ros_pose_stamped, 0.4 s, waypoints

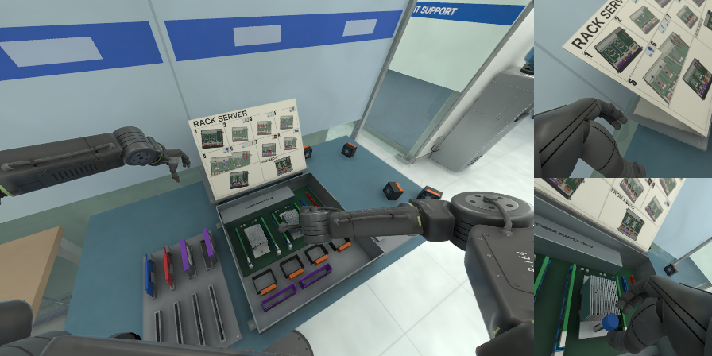R 450 -89 86, 1 0 -100, 99 -10 1, 31, tips 12 18 104, 20 61 105, 6 61 105, -9 33 56, -18 33 50. L 546 331 216, 0 0 -100, -100 -1 0, 58, tips 13 -4 105, 20 -75 105, 6 -74 105, -8 -34 56, -18 -33 50. Base. Camera 134 8 639, 69 6 -72, 8 -100 0
right_pose: {position: {x: 0.4499, y: -0.0891, z: 0.0859}, orientation: {x: 0.742, y: 0.670, z: 0.003, w: 0.004}}
right_gripper: {position: 0.0306}
right_thumb: {thumb_x: 0.0125, thumb_y: 0.0177, thumb_z: 0.1042}
right_index: {index_x: 0.0199, index_y: 0.0609, index_z: 0.1050}
right_middle: {middle_x: 0.0057, middle_y: 0.0609, middle_z: 0.1052}
right_ring: {ring_x: -0.0086, ring_y: 0.0332, ring_z: 0.0562}
right_little: {little_x: -0.0177, little_y: 0.0331, little_z: 0.0498}
left_pose: {position: {x: 0.5458, y: 0.3310, z: 0.2161}, orientation: {x: -0.709, y: 0.705, z: -0.002, w: 0.000}}
left_gripper: {position: 0.0576}
left_thumb: {thumb_x: 0.0126, thumb_y: -0.0041, thumb_z: 0.1046}
left_index: {index_x: 0.0201, index_y: -0.0747, index_z: 0.1054}
left_middle: {middle_x: 0.0056, middle_y: -0.0740, middle_z: 0.1047}
left_ring: {ring_x: -0.0080, ring_y: -0.0336, ring_z: 0.0556}
left_little: {little_x: -0.0182, little_y: -0.0330, little_z: 0.0498}
base: {forward: 0.0000, left: 0.0000, turn_left: 0.000}

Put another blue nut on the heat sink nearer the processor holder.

right_pose: {position: {x: 0.4876, y: -0.2425, z: 0.1186}, orientation: {x: 0.683, y: 0.730, z: 0.003, w: 0.003}}
right_thumb: {thumb_x: 0.0127, thumb_y: 0.0177, thumb_z: 0.1042}
right_index: {index_x: 0.0199, index_y: 0.0607, index_z: 0.1050}
right_middle: {middle_x: 0.0055, middle_y: 0.0614, middle_z: 0.1053}
right_ring: {ring_x: -0.0087, ring_y: 0.0334, ring_z: 0.0560}
right_little: {little_x: -0.0174, little_y: 0.0330, little_z: 0.0500}
left_pose: {position: {x: 0.5455, y: 0.3306, z: 0.2164}, orientation: {x: -0.709, y: 0.705, z: -0.003, w: 0.000}}
left_gripper: {position: 0.0579}
left_thumb: {thumb_x: 0.0127, thumb_y: -0.0045, thumb_z: 0.1046}
left_index: {index_x: 0.0201, index_y: -0.0748, index_z: 0.1054}
left_middle: {middle_x: 0.0055, middle_y: -0.0742, middle_z: 0.1047}
left_ring: {ring_x: -0.0080, ring_y: -0.0336, ring_z: 0.0557}
left_little: {little_x: -0.0181, little_y: -0.0330, little_z: 0.0499}
base: {forward: 0.0001, left: -0.0001, turn_left: -0.001}
